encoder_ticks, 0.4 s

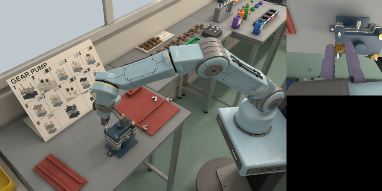R joints -17 46 -20 67 -10 71 14, 711 57 178, 14 -9 -99, -55 -83 0, 16. Torso joints 532. Base. Camera 641 688 884, -9 -73 -68, -99 12 0
1854,2572,1821,2816,1931,2860,2202,16,532,0,0,2048

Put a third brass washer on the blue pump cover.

1862,2583,1829,2828,1942,2829,2195,0,532,0,0,2048
